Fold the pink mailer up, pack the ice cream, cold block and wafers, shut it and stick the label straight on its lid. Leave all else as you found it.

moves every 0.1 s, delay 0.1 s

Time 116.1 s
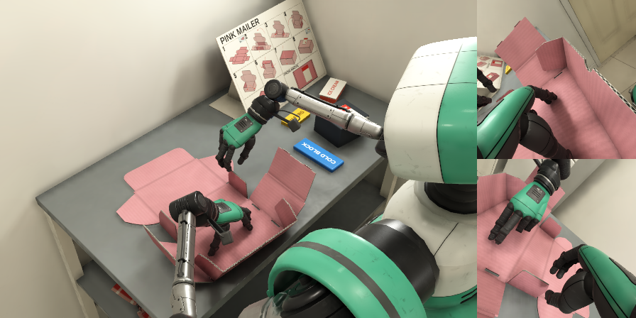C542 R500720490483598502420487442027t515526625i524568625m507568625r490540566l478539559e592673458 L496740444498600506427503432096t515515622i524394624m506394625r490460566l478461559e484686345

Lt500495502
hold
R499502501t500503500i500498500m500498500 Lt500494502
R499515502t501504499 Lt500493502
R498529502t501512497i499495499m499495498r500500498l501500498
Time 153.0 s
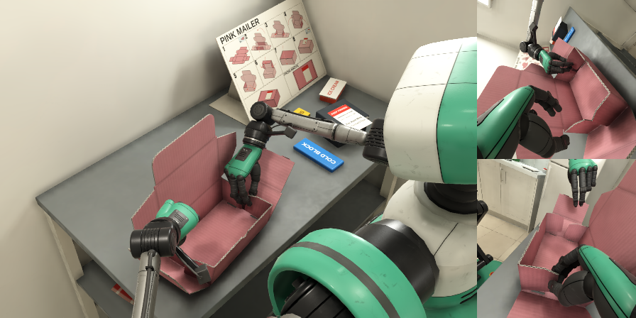C542 R510728465514594468430486430000t517542622i522554624m505554623r490543556l479542550e584672456 L467702415477590538444520419051t515486625i523420626m506420626r490460566l479461559e473666297

R501508500499500498500 L464486461507508476500e513502481
R501509500500500499500 L463497460507509475500t500502500e512510491
R501509501501500499500 L464509460508509475500m500499500
R501509501500500499500 L467522465508509475500
R502509500500500500500 L474537473507508476500
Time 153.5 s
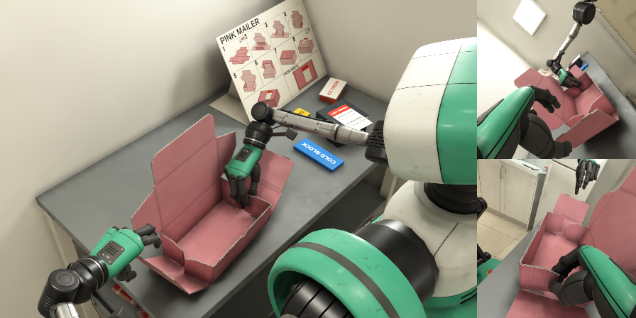C542 R509729465511595470431486429000t517542622i522554624m505554623r490543556l479542550e586673456 L452701395521584550448553432060t515491625i523416626m506416626r490460566l479461559e479672294

L485547486505507481500
L496553497502504489500
R502508501 L501545503
Rt499519491 L502526503
R502508500499501497500
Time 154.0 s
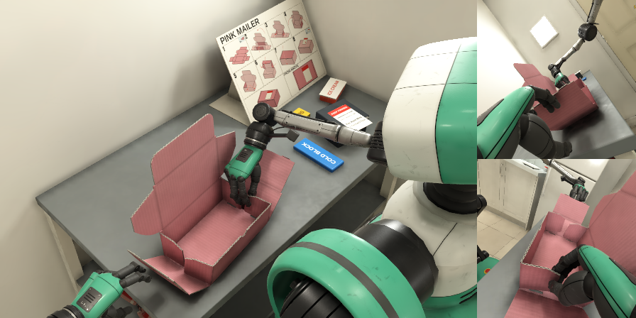C542 R509729465510595471431485429000t517543622i522554624m505554623r490543556l479542550e587673456 L449721392539576552455565438060t515491625i523416626m506416626r490460566l479461559e480682306

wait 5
L499500501
hold
hold
hold
L505498508
L511495517e500500500
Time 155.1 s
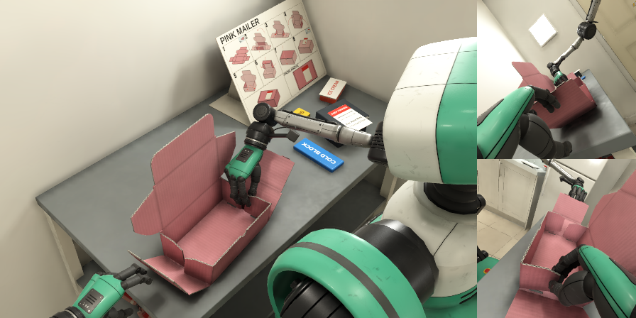C542 R509729465510595471431486429000t516543622i522554624m505554624r490543556l478542550e587674456 L449721392538577552455564438060t515491625i523416626m506416626r490460566l479461559e481682306

L517487526
L521480531
Rt498519491m500491496 L525480535
L526484537
L526491538
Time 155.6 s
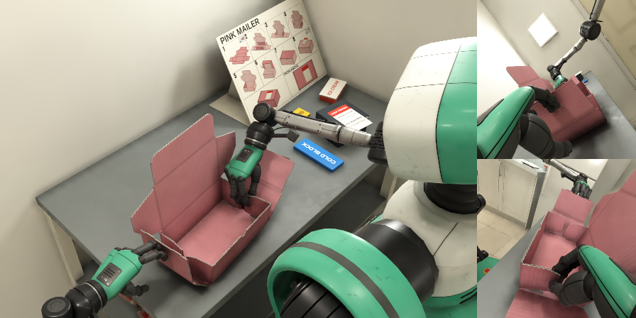C542 R509729465510595471431486429000t516543622i522554624m505555624r490543556l478542550e587673456 L460714405538577551455564438060t515491625i523416626m506416626r490460566l479461559e481683308

L526497537501500500500e501507515
L524505533
L519510527500500500500
L514514520
L509517514
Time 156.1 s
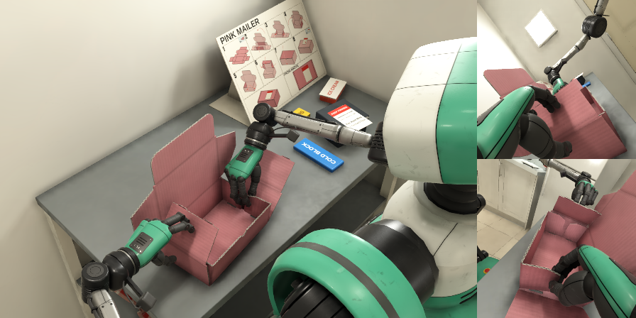C542 R509729465509595471431486429000t516543622i522554624m505555624r490543556l478542550e588674456 L471715421538577552455564438060t515491625i523416626m506416625r490460566l479461559e483687315

L504517508
L502515504t500498500i500502500m500503500
L500511502499500501500t500495500m500503500
L499508501497500502500t501484499i500507500m500509499r500500498l500499498
L498505500496500502500t502470494i499514498m500516496r500500497l501500497
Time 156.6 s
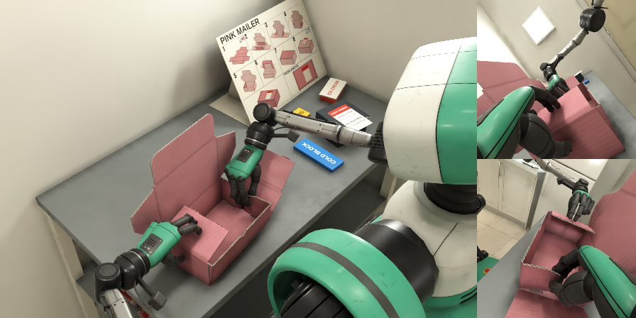C542 R509729465509595471431486429000t516543622i522554624m505555624r490543556l478542550e588674456 L473721424538577551454564438057t515488625i523417626m506415626r490460566l479461559e484688318

L498505499496500502500t503464490i499519497m499521495
L498504500497500503500t502475493i499512498m499514497r500500497l501499498
L499503501497500503500t501481495i500512498m499512498r500500497l500500498
L499501503t499490498i500508499m500508500l500500498
Lt499496500i500505500m500505501r500500497l500500498
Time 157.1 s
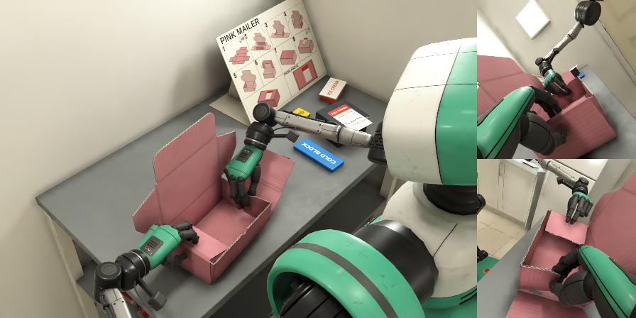C542 R509729465509595471431486429000t515543622i522554624m505555624r490543556l478542550e588674456 L472723422534581547452558434024t516469622i523431624m506430623r490460562l479460555e483687317

L499500503499500500500t498500500i500501500m501500501r500499498
Lt498501500i500499500m500498500l500499499
Lm500498500r499498499
Lt498496499i500502500m500502500
Lt499498500m500502501
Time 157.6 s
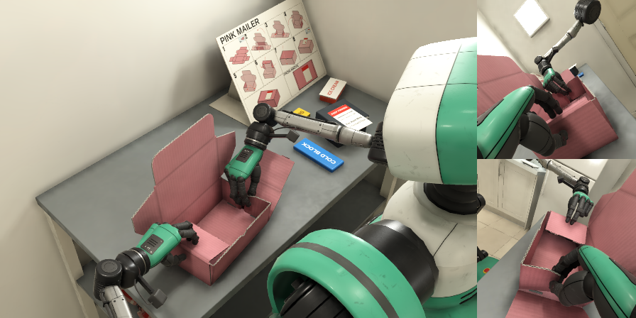C542 R509729465509595471431486429000t515543622i522554624m505555624r490543556l479542550e588674456 L472723423534582546452557434029t515474623i523430625m506430624r490459559l479460554e483687317

Lt499499500i500501500
L500504502t499500500r500500501l500500501
L502509503499499501500t499500500m500501500r500501502l501500502
L502513503r500501503l501501502
L502515502t500500501l501501502
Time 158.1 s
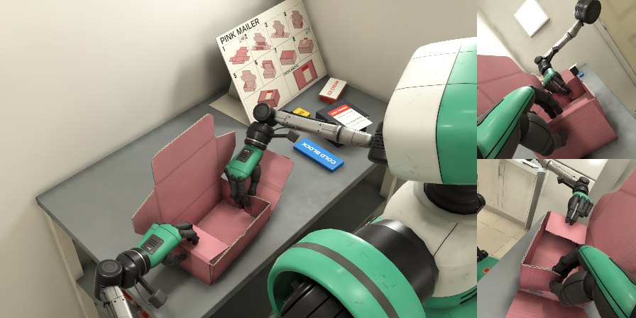C542 R509729465509595471431486430000t515543622i522554624m505555624r490543556l479542550e588674456 L473724423533582546452557433029t514475624i524431625m506430625r490459560l479460555e483688317

L502515502497500501500m500501500r500500502l500501502
L502513503495500503500t501500500i500501500m500501500r500500502
L501511504493500505500
L502510504492501506500l500500501
L502511504491501505500r500500502
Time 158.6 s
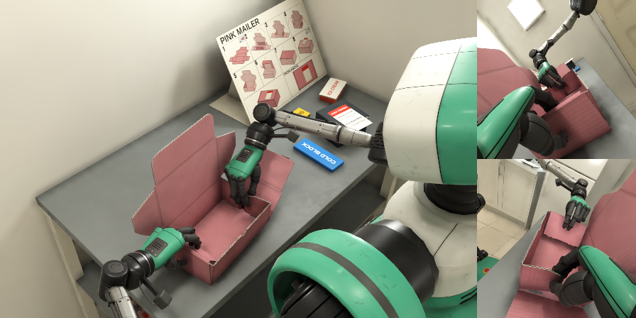C542 R509729465509595472431486430000t515543622i522554624m505555624r490543556l478542550e587674456 L473728423529586541449550430032t515476624i524430625m506429625r490460562l478461557e482687318

L503512505490501505500
Rt499518491i499489495m500489494 L503513505491500504500l501500501
L503513504493501502500t500502501i500499501m500499500r500501504l501500502
L503509504492501502500
L503503504489501504500t500501500m500500499r500499508
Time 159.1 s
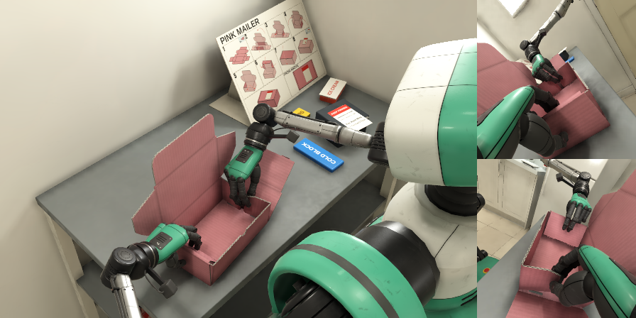C542 R509729465509595472431486429000t514542622i523553624m506555624r490543556l478542550e587674456 L473729423521592534446540426033t515477624i524429626m506429626r490461560l479461559e480684318

L503500504486501506500t500496499i500502499m500503499r500499506
L502500502485501508500t501489498i499506499m500506499r500498502l500500499
L501501501484501509500t502479494i499512497m500511497r500499498l500500497e486487511
L500501500484501510500t504464486i498519495m499518494
Rt501519492 L499501500489501507500t505459479i498521492m499519491r500500497l501499497
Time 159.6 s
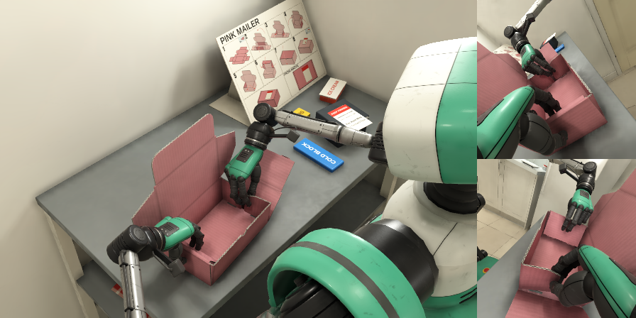C542 R509729466509595472431486430000t514543622i523553624m506555624r490543556l479542550e588674456 L473728423508599512442514420022t515471623i523434625m506434624r490459563l478461558e474679322

L499500500t505463480i498515494m499514493r500499497l501499498
L499501500503500497500t504464480i498512496m500511496l501499498
Rt501519491i497488495m500488495r500500499 L498501500508499493500t504464480r500499498l500500498
L497501500512499490500i498512496m500511497r500499498l500500498
L497502500514499489500t504463479i498515494m499513495l500500498
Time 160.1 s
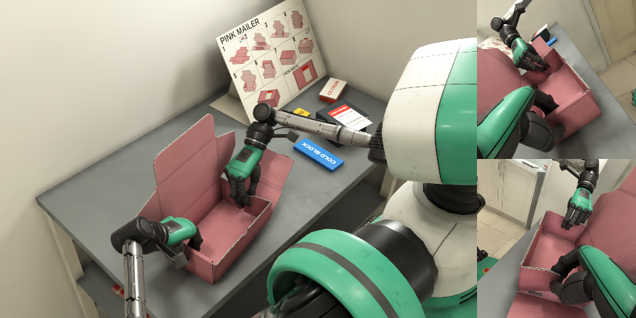C542 R509729465509595471431486430000t514543622i523554624m506555624r490543556l479542550e588674456 L473728422508599512441514420004t517462622i522443623m507443622r490457559l479460554e475679320

L497502500514499488500t503463478i498517493m498515493r500500498l500499498
L497502500514499488500l500499498
L497503501514499488500i499518492m499517491
L497503501515499489500
Rt502520490m498486492 L498502501512499491500
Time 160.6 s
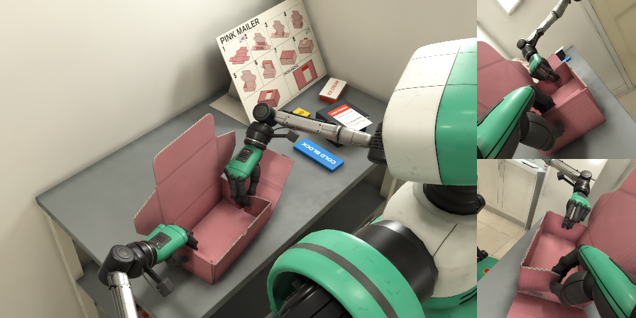C542 R509729465509595471430486430000t514543622i522553624m507556625r490543556l478542550e587674456 L472728422525590534446543427004t515461622i524442624m500442624r490456558l478459552e480685317

L499502502
L500501503499500500500t503464479m505519489r500500499
L501500504492500506500
L502500505487500509500
L503501505485501511500
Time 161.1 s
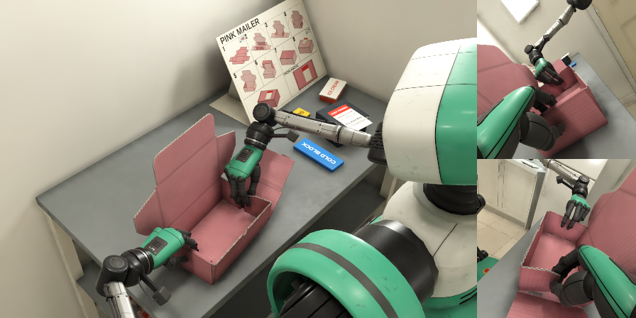C542 R509729465509595471431486429000t514543622i522553624m506555624r490543556l478542550e588674456 L472728422524591533446541426004t516460622i527442624m505442624r490457556l478459551e479683317

Rt503520491m500488494 L503502504485501511500
L504504504484501511500t501465480i493520491m499519489l500499500
L504506504483501511500
L503507503482501511500m499517490
L503509501483501511500t501462478i490517492m498514493
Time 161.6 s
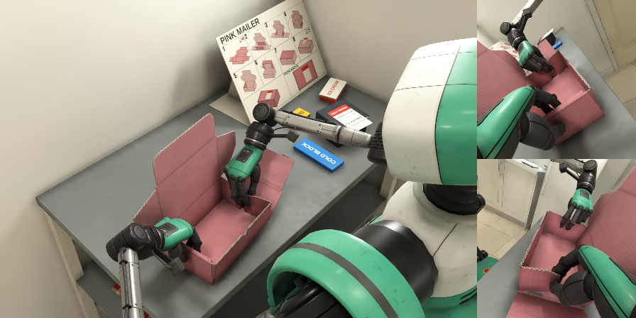C542 R509729466509595471431486429000t514542622i522553624m508556625r490543556l479542550e588674456 L472728423505600508442510419003t517462623i530445623m507444622r490457556l478458551e473678323

L503510501485501510500
Rt504521490i499489496m497486493 L502511500487501509500
L501512499489501507500t502460477m498512495
L500511498t505460476i491512495m498514493
L499508497499501500500
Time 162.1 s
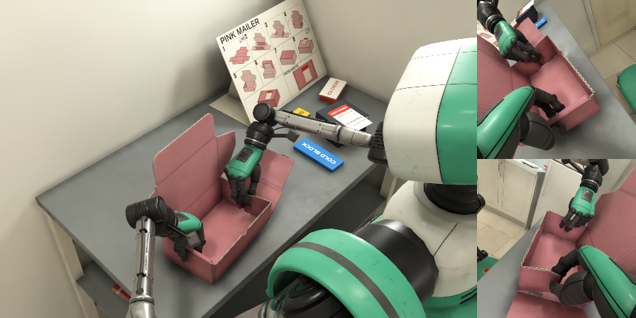C542 R509729466509595471431485430000t514542622i523552625m508556625r490543556l478542550e587674456 L472729423491599487443484420003t517464623i529446622m506445622r490456556l478458551e471676330

L498505497504501496500e499499490
L496503498508500494500i496515493m502515492
R503508500 L496503499507500495500
Rt505521490m498486492 Lt507462477i497517492
hold
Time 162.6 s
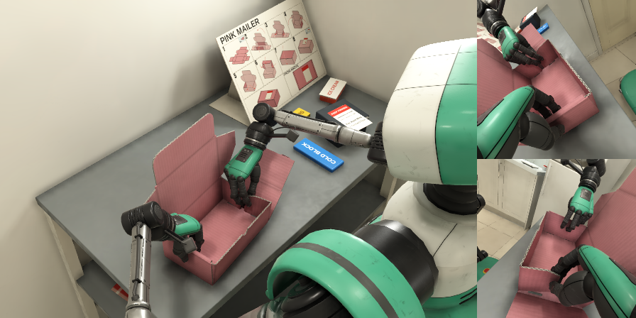C542 R509729466509595471431486430000t515542622i523552625m507555625r490543556l478542550e587674456 L473728422497600496441495420003t515462623i523444623m502444623r490456556l478458551e471676326

hold
Lt506463479
Lt503481492i500508497m502508496
Lt500501500i501500500m500501500
Rt506522490i498491496m495485492 Li500499500m500499500
Lt500501500i499498500m499498500
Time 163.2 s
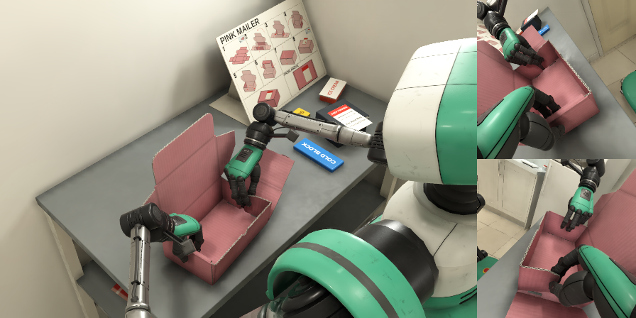C542 R509729466509595471431485429000t515542623i524552625m507555624r490543556l478542550e587674456 L472729422497600496441495419006t515464623i523443624m502443623r490456556l478458551e471676326

Lt500501500i499498500m499498500
Ri496486494m503495498
Rt505517492i496484493 L500500501501499498500t500503500i500497500m499498500
L502498501504498497500i501496501m500497500r500501502l500501502
Rt504518492i496482492m500498499 L503498501506499495500t501495499i501499500m505498501r500503510l501503508
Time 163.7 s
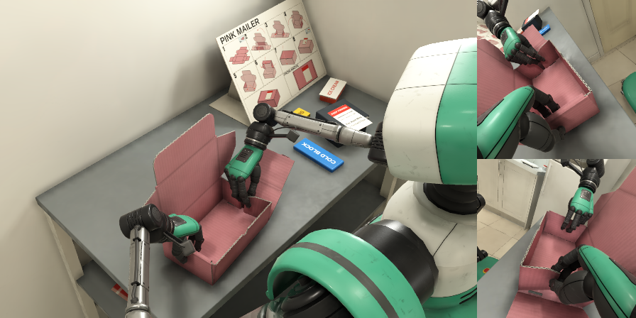C542 R509729466509595471431485430000t517545622i526555626m506545620r490543556l479542550e588674456 L473728423499600498442498419014t514467623i522438624m501439623r490457556l478458551e472677325

L501500500507500494500t503478493i500509498m505508498r500503507l501502506
L499501500509500493500t505463482i498519493m503517493r500501502l501501502
L498503499511499492500t506459477i497521491m500519490r500500497l501499498
Rt504519491m500497499 L498503499512499491500t505460476i497518492m500517491r500500497
R503507501498499497500 L497503500513499489500i498516493r500499498l501499498
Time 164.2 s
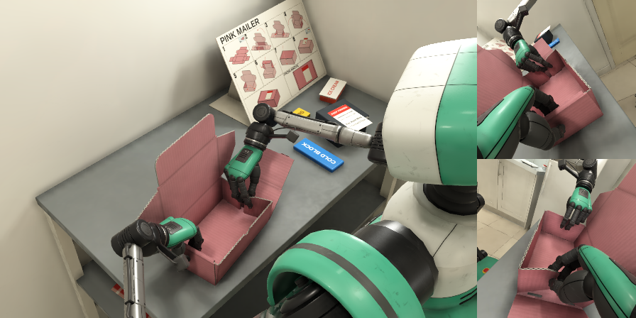C542 R509729465509595472430486430000t518546622i530553625m506544620r490543556l478542550e588674456 L473728422509599515443517420004t516462622i522443623m505443623r490458560l479460555e474679319

Ri490483493 L497503500514499488500t506462477r500499498l500500498
Rt504519491i490482492m499497498 L498503500514499488500m495516491r500499498l500500498
L498503500514499488500t504463478m495517490r500499498l500500498
R503508500 L498503500514499488500
R502508500 L499503501512499490500t504464479m495519488l500499498
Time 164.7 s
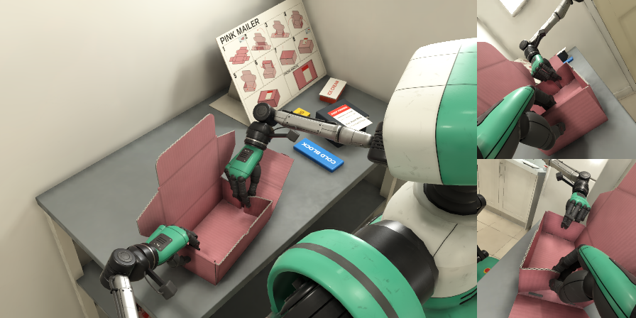C542 R509729466510595471431485429000t516546622i521556626m505543619r490543556l478542550e587674456 L473728422526589537448545427004t517460622i524441624m507442624r490456559l479459553e480684315

hold
L500501504499500500500t505465480i496520491m499519488r500501498
L501500506491501506500
L501500506487501509500
L502501506485501510500
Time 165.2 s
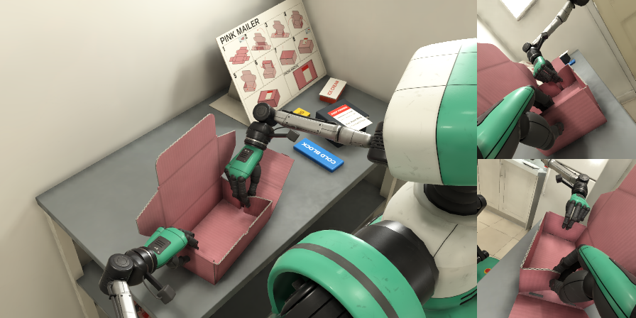C542 R509729465510595471431486429000t516546622i520556626m505543619r490543556l478542550e587674456 L473728422522592531446538425003t515459621i520440624m505441624r490457556l478459551e478683316

L503502506484500511500
L504504506483500511500
L504506505482501511500
Rt506518492i499478491 L504508505481501511500
L502510504482501511500
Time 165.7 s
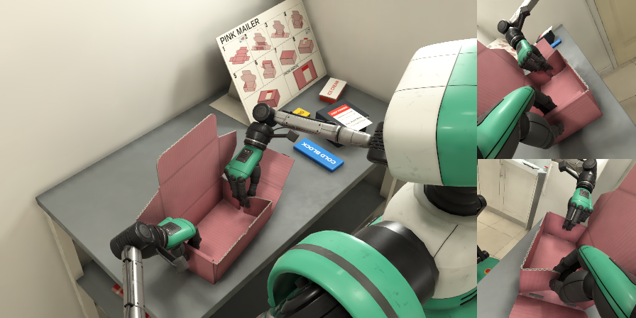C542 R509729465510595471431485429000t516546622i521556626m505543619r490543556l478542550e587674456 L473728422503600506443507418003t514460622i520442623m504442623r490457555l478458551e473677322

L502510503484501510500t508464478m501517491
L501511502486500508500
L501512501488500507500i501516493m502514493
L499511500t507462476e498497508
L499508499499500500500
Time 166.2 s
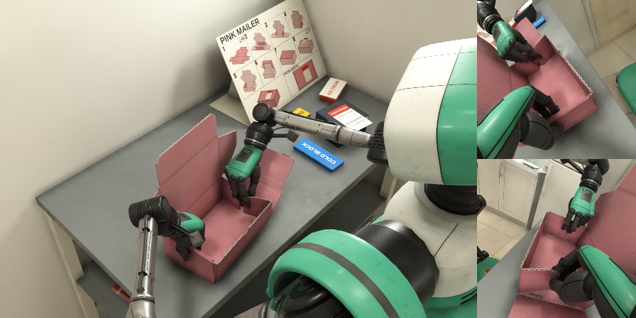C542 R509729465510595471431485429000t516546623i523555627m505543620r490543556l478542550e587674456 L473729423490599487443484419003t517462623i523444622m506444622r490457556l478458551e471675330

L500506497504500496500
L500504496507500494500
L501503496506500494500
Lt504463477m497515492
hold
